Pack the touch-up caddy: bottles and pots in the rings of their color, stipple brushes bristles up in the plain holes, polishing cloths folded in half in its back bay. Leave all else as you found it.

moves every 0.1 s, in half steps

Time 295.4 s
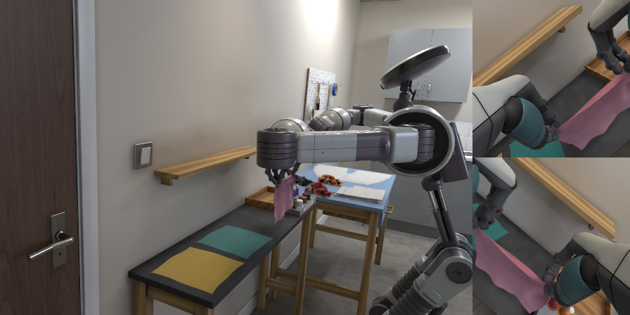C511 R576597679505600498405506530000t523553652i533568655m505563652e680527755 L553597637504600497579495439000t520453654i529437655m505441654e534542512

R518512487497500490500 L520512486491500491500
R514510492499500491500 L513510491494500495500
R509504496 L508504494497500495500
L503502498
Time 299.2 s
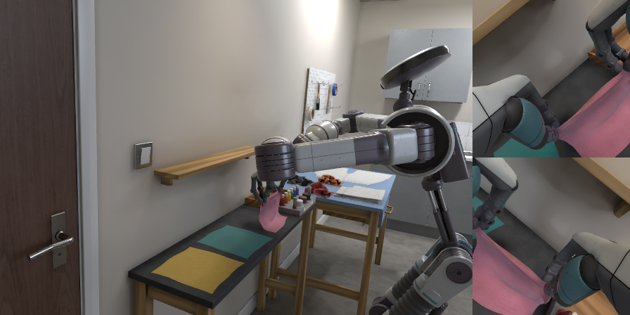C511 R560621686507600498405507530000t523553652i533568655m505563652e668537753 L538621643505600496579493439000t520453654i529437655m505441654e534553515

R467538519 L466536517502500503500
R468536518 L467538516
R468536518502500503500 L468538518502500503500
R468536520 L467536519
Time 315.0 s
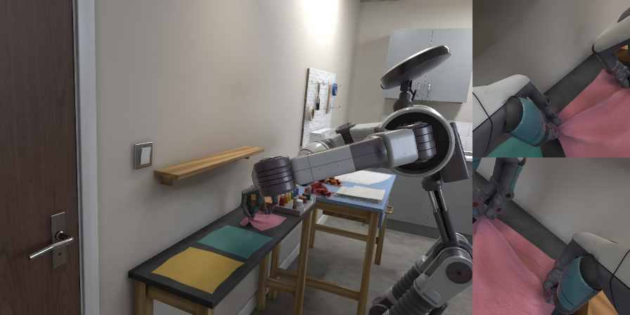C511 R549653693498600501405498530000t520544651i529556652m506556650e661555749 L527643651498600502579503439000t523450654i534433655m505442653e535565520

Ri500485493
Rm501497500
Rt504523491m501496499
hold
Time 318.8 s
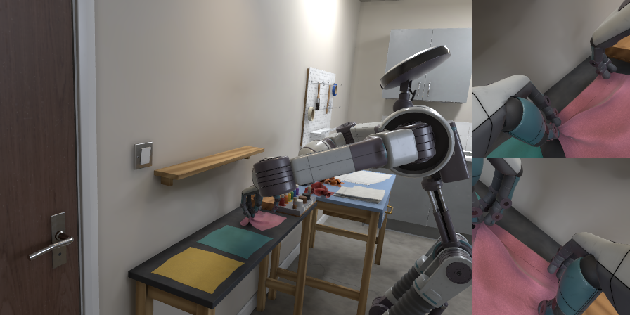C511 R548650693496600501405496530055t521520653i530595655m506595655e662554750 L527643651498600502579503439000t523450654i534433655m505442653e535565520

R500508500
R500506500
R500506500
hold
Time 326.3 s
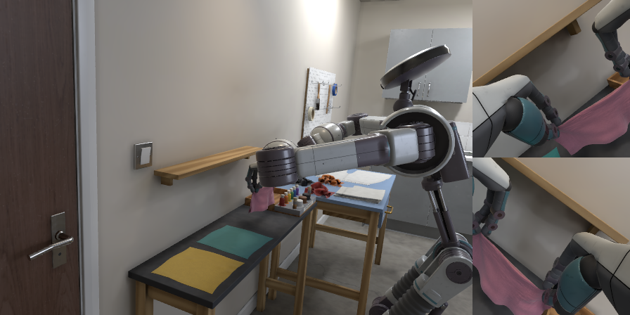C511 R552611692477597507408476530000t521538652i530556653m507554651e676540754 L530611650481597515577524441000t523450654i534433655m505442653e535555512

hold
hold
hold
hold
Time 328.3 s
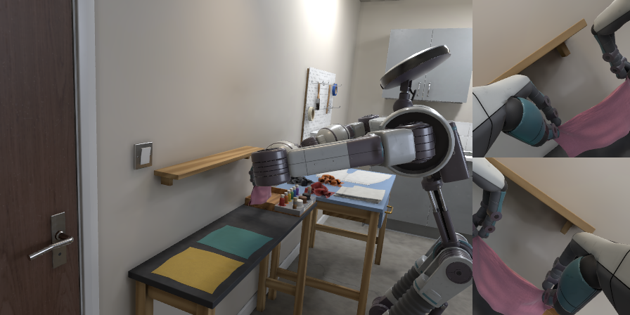C511 R554608712464593511412463528000t521538652i530556653m507554651e694541756 L533608669470592524573538444000t523449654i534434655m505442653e533560530

R518498556502500506500 L520498552503500505500e497512558
R521502557501500504500 L524500554502500503500e500512562
R525500559 L525500559502500503500e500512566
R528498563501500504500 L526498565502500503500e502510572
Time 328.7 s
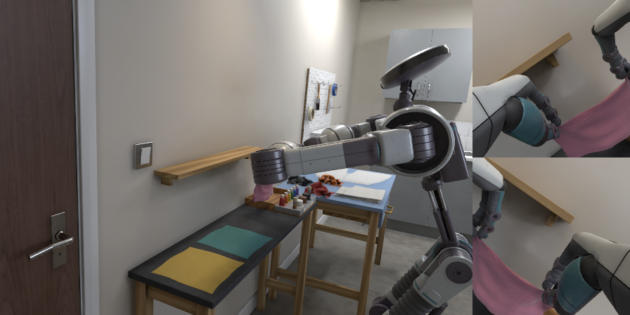C511 R558607724461591512413459527000t521538652i530556653m507554651e705541756 L538607680468591525572541444000t523449654i534434655m505442653e533562543

R532502568 L532504568e506514577
R533500574501500504500 L533498574502500503500e509510582
R535500576 L533500574502500503500e512510582
R535504576500500503500 L533504574502500503500e514512581
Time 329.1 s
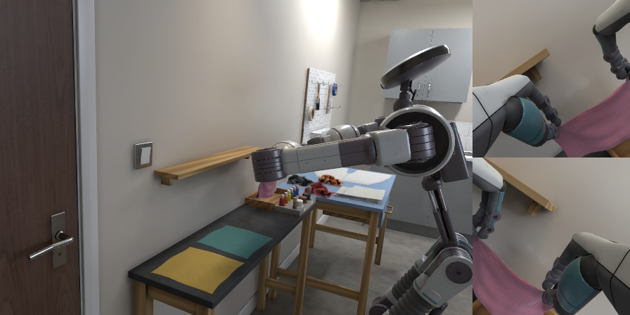C511 R565608738459590513414457527000t521538652i530556653m507554651e717540755 L544608695466590526572543445000t523449654i534434655m505442654e535565560

R532500576501500504500 L533500574502500503500e518510580
R531500571 L531500571502500503500e519508575
R529500568502502503500 L528498566502500503500e520506569
R524502561 L525502559502500503500e519508560
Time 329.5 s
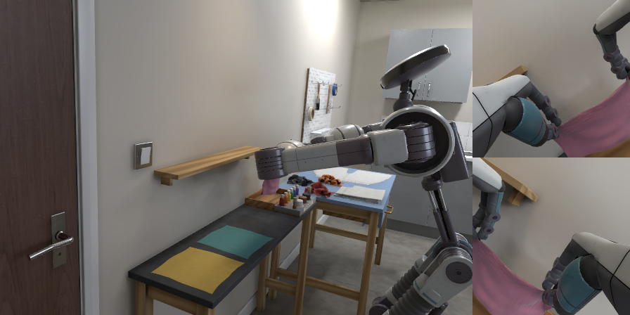C511 R571608753457589513415455527000t521538652i530556653m507554651e727539753 L551608710464589527571545446000t523449654i534434655m505442654e539566575

R519502555502500503500 L519502555502500503500e518506553
R509506555 L508508553502500503500e518506546
R497512551501500504500 L496512552502500503500e516506540
R480518544 L480518544502500503500e513508528
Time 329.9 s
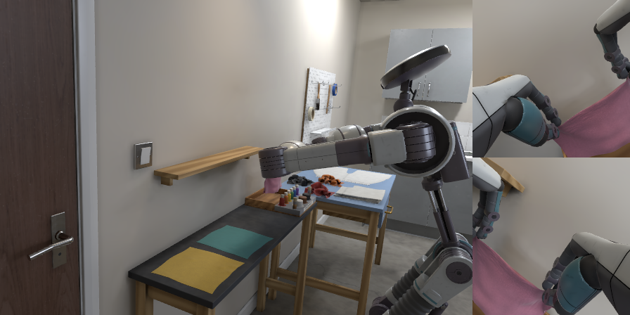C511 R574609765455588514416453527000t521538652i530556653m507554651e729539752 L553609721462588528570547446000t523449654i534434655m505442654e543567586

R468524538500500503500 L467522536504502502500e509508516
R459520529502500503500 L460520526504502502500e506506505
R462520519 L462520519502500503500e505508504
R469516515501502502500 L470518514502500503500e502508503
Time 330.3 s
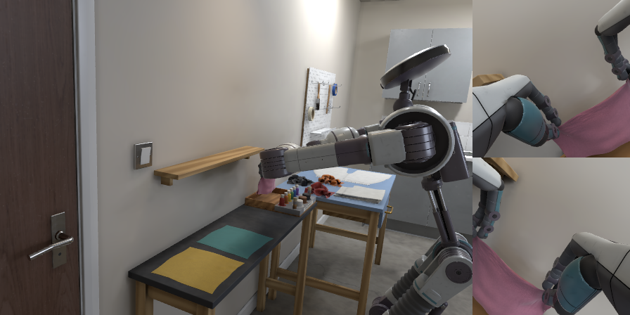C511 R566614771454587515417451526000t521538652i530556653m507554651e722541754 L546613728461587530569549447000t523449654i534434655m505442654e544569589

R477512512 L478516511e501506502
R484508509501500502500 L484508509
R489504505 L489504505
R495504503501500502500 L494504502
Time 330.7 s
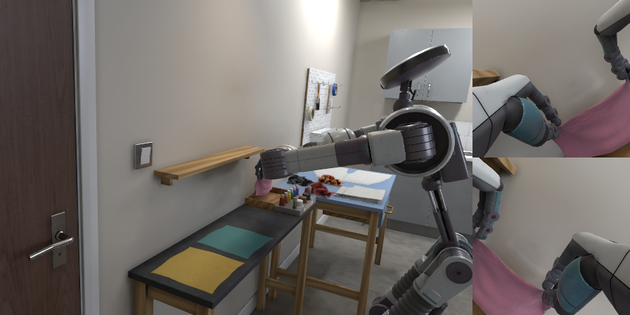C511 R563616773453587515417451526000t521538652i530556653m507554651e718543754 L542616730461587530569550447000t523449654i534434655m505442654e545570589

hold
hold
hold
hold
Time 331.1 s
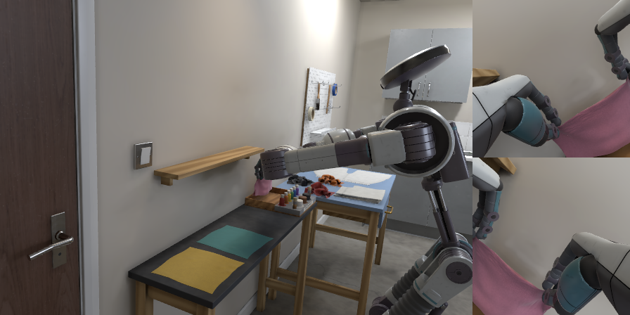C511 R562616773452587515417450526000t521538652i530556653m507554651e718544754 L542616730460587531568550447000t523449654i534434655m505442654e545570589

hold
hold
hold
hold
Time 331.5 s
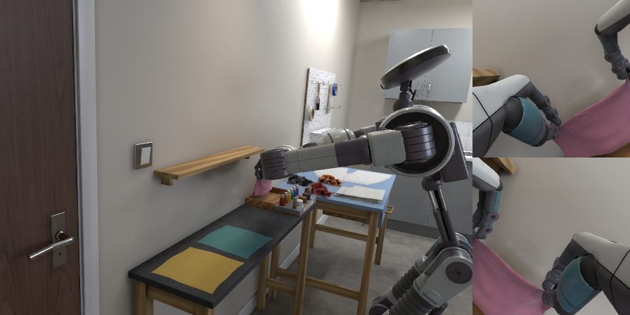C511 R562616773452587515417450526000t521538652i530556653m507554651e718544754 L542616730460587531568550447000t523449654i534434655m505442654e545570589

hold
hold
hold
hold
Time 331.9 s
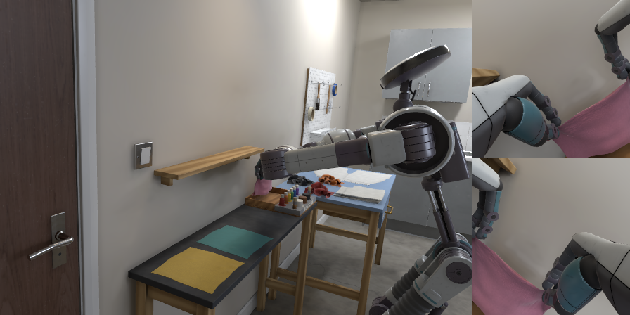C511 R562616773452587515417450526000t521538652i530556653m507554651e718544754 L542616730460587531568550447000t523449654i534434655m505442654e545570589

hold
hold
R502510499499500498500 L502508499
R502518499 L503518498499500498500
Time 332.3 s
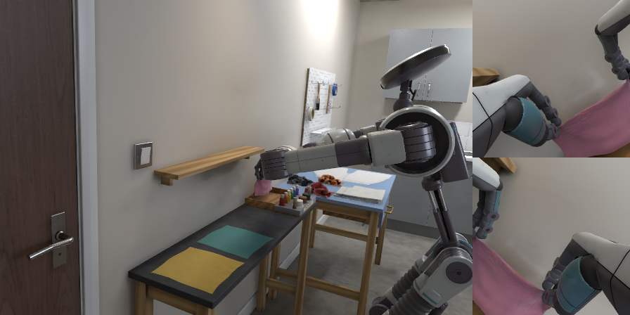C511 R563617773453587515417451526000t521538652i530556653m507554651e717544754 L542617730461587530569550447000t523449654i534434655m505442654e545570589

R503526498499500496500 L504528499498500497500
R506528498498500494500 L506528498497500495500
R511532495496500491500 L511532495494500492500e504506502
R516536491496500488500 L516534491492500489500e504506502
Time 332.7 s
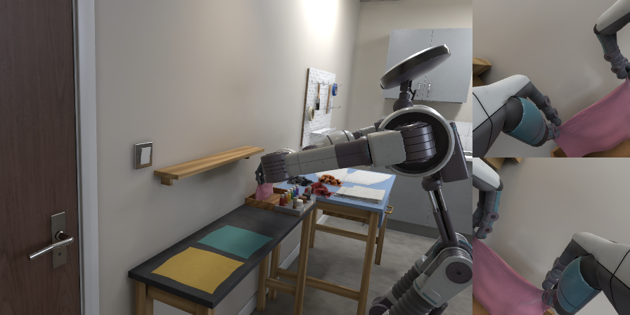C511 R564623772457590513415455527000t521538652i530556653m507554651e716544755 L544623729465589528571545445000t523449654i534434655m505442654e546573589

R521536488496500483500 L522536489491500487500e504508502
R525540487494500482500 L525540487490500485500
R525534487494500482500 L525536487488500484500
R525534487494500482500 L523532488488500484500
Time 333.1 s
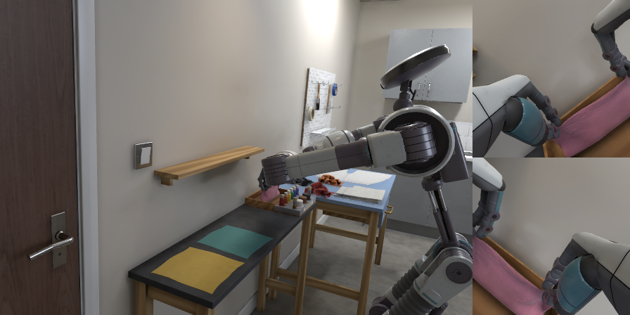C511 R570631770469594510410467529000t521538652i530556653m507554651e715541755 L549631726474594521575533442000t523449654i534434655m505442654e547575589

R522532487495500479500e478472503 L522530489487500485500
R522532489495500479500 L522532489487500485500
R520528490494500482500 L522530489488500484500
R519530489494500482500e488496501 L520530490490500485500e503504505
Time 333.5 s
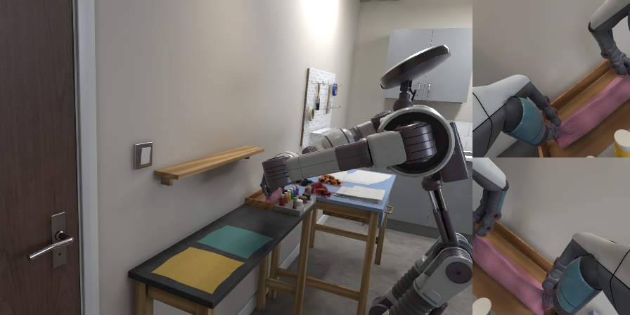C511 R575638767481598506407480530000t521538652i530556653m507554651e711537756 L554638723485598512578519440000t523449654i534434655m505442654e548577590

R516526491496500483500e488504501 L519524492491500487500
R514524492495500486500e488504501 L515520494492500489500
R513518494496500488500e496502501 L511518495493500490500
R508514494499500491500e496504501 L508514497494500492500
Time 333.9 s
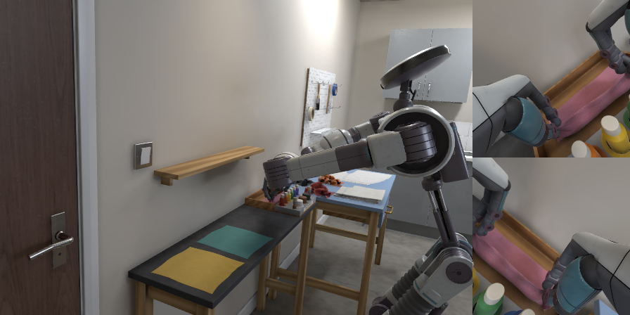C511 R578642765491600503405490530000t521538652i530556653m507554651e710537756 L557642722492599507579510439000t523449654i534434655m505442654e549578591

R503506498499500496500e500502500 L504506499
hold
hold
hold
